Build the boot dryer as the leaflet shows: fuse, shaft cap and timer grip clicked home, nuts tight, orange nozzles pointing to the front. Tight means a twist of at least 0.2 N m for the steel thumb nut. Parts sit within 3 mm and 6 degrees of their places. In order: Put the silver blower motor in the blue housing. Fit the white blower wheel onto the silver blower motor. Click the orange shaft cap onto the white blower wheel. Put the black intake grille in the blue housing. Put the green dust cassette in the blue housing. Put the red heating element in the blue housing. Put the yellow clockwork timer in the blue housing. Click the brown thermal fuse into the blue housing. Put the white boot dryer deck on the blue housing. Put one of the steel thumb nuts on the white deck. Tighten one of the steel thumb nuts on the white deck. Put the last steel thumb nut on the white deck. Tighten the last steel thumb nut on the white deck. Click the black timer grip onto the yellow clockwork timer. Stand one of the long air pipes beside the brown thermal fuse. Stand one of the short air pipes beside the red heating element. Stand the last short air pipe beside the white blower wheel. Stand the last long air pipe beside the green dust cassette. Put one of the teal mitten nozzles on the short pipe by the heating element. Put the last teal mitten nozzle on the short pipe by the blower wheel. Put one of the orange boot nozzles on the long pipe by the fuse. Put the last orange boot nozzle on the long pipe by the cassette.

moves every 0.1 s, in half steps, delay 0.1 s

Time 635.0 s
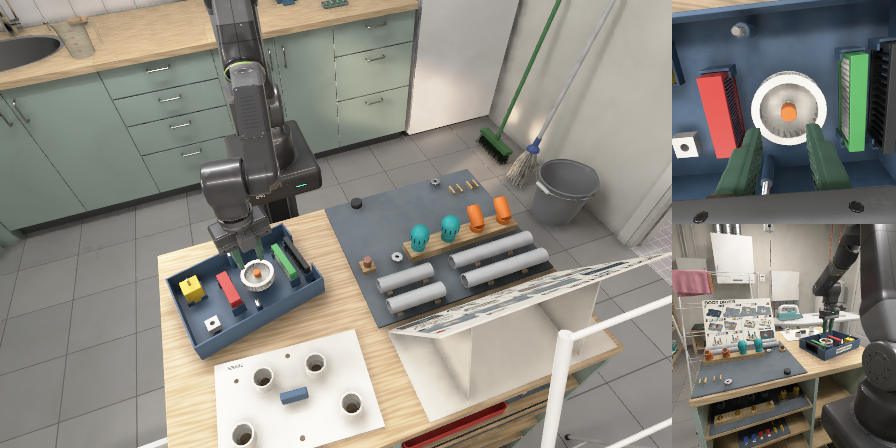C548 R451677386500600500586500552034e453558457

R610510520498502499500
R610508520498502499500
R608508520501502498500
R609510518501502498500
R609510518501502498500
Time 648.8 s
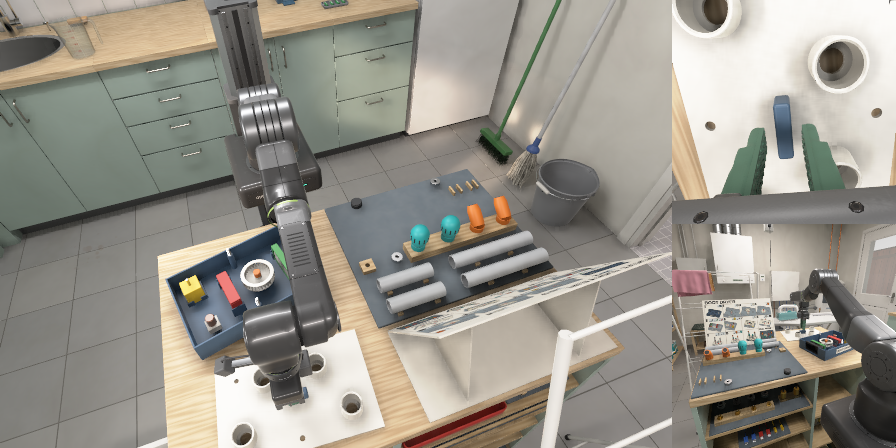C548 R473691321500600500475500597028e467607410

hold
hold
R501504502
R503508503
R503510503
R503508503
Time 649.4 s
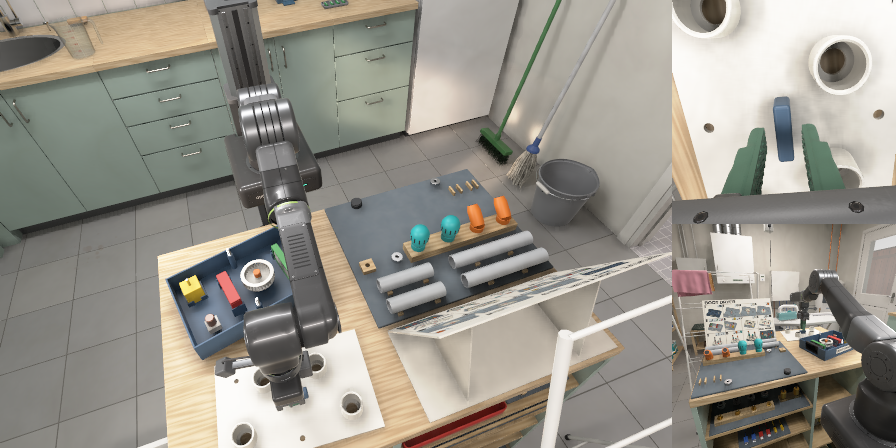C548 R474693321500600500476500597028e468608410

R501508502
R501510502
R499510504
R499508504
R499508502
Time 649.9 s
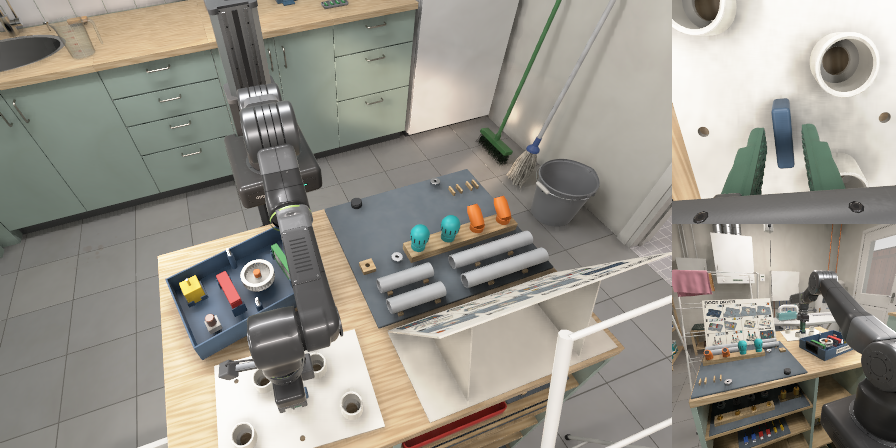C548 R474696321500600500476500597028e468609410

R499508502
R499508502
R499508502
R499510502
R501508502
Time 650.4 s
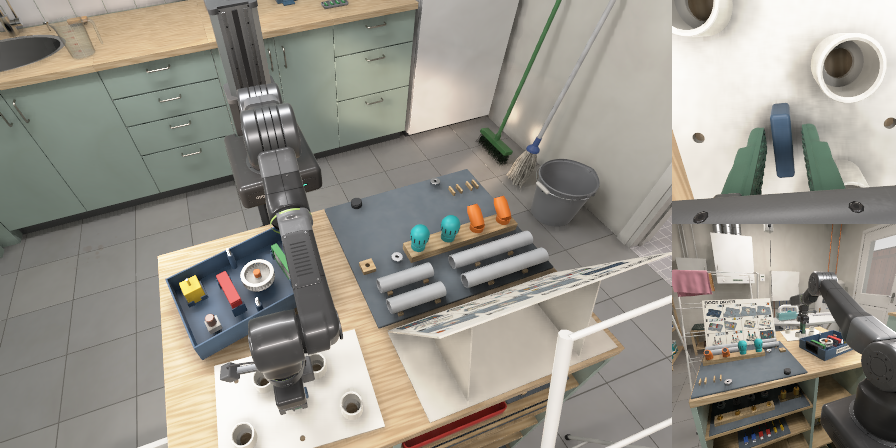C548 R474698321500600500476500597028e468610409

R501504502
hold
R499500502500500500472
hold
hold
hold
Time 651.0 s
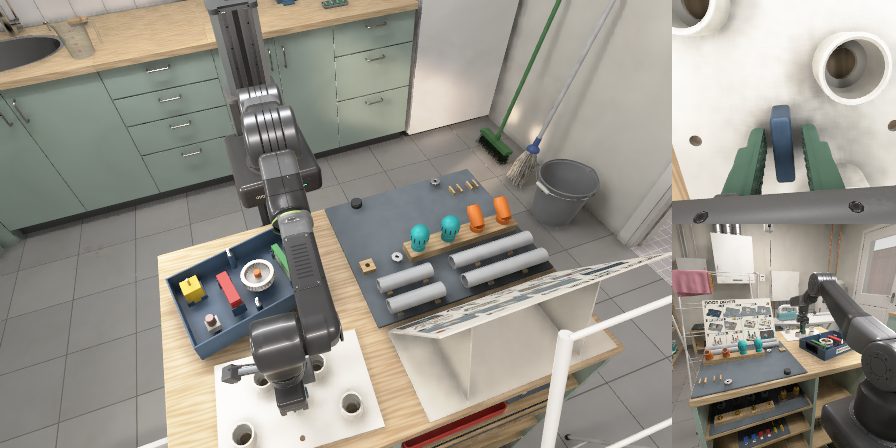C548 R474700321500600500476500597028e468611409

hold
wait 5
R499490502
R499478502
R499446502
R499416504
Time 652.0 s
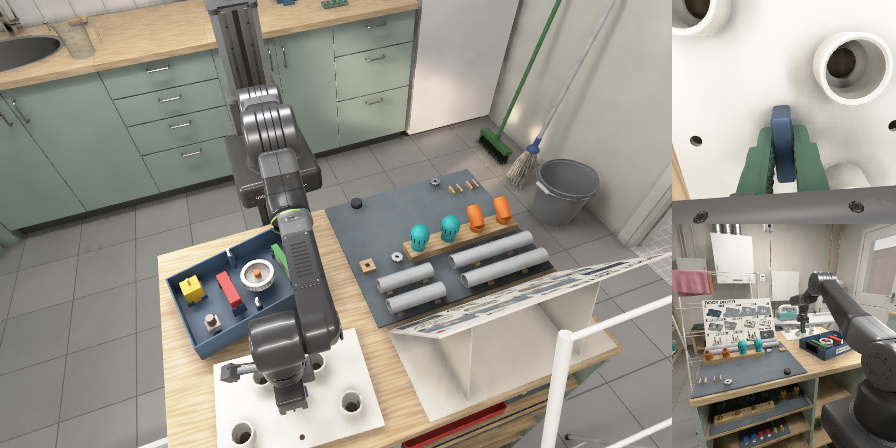C548 R474697321500600500476500597014e468610409

R495392511500498500500
R487394526500496500500
R473420555500492500500
R459452585500488500500
R451476601500486500500
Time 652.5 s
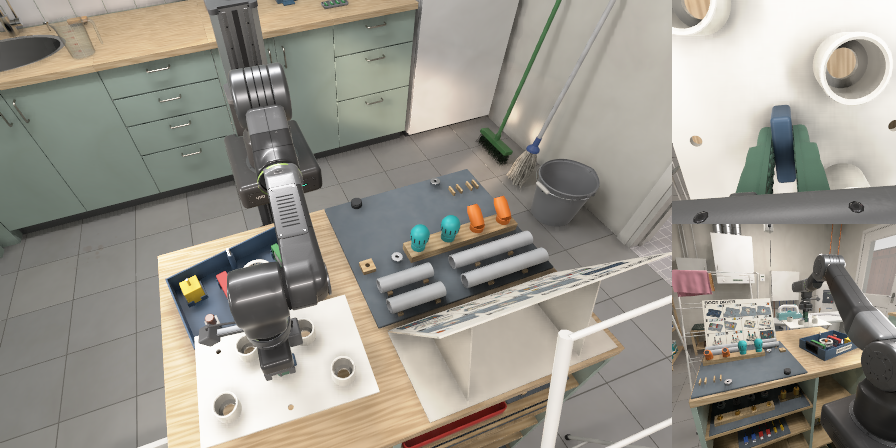C548 R470674329500600500471500596014e465595417

R449490602500486500500
R449498602502486501500
R448498604502486501500
R448498604502484501500
R449498602502484501500
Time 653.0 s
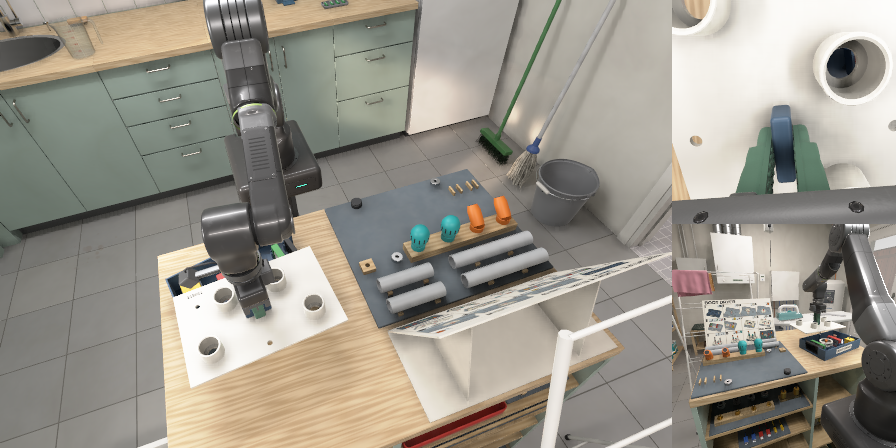C548 R456673356500600500458501591014e457572437

R452498597502486501500
R456498590500488500500
R465498570500490500500
R477496548502494501500
R490496524501496502500
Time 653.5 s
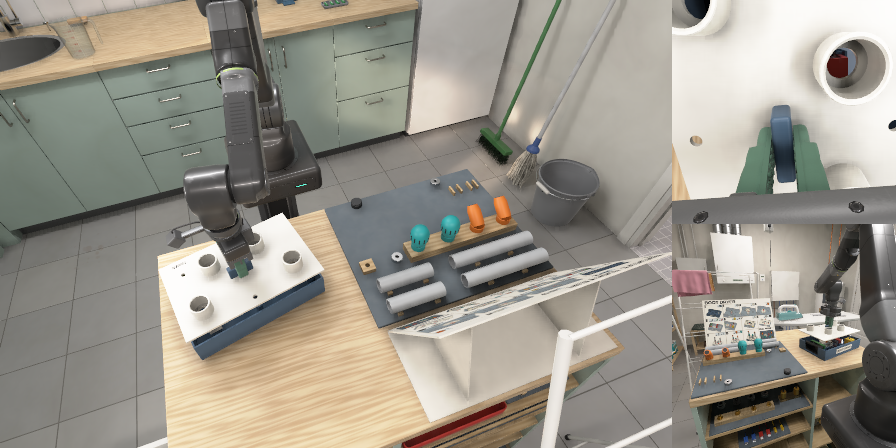C548 R444673379501600500448501585014e451560452

hold
R501498504500500500500
hold
R499498502
R499508502
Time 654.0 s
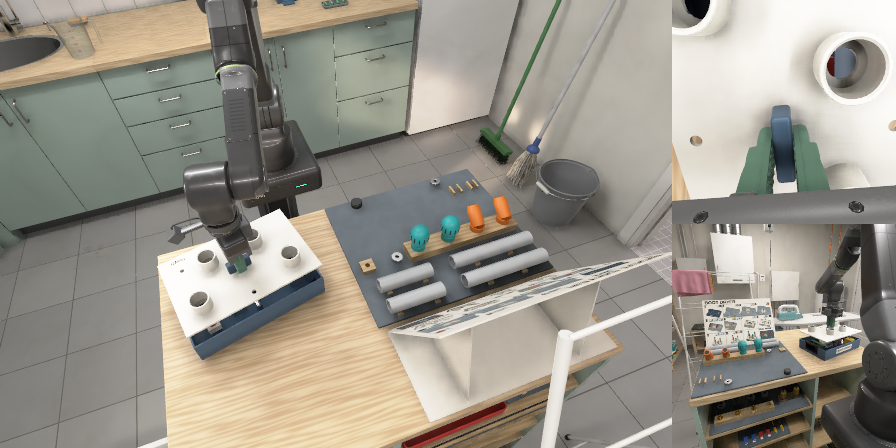C548 R444674380500600500447500585014e450559454

R499522502
R501522502
R501516502
R499510502
R499510502
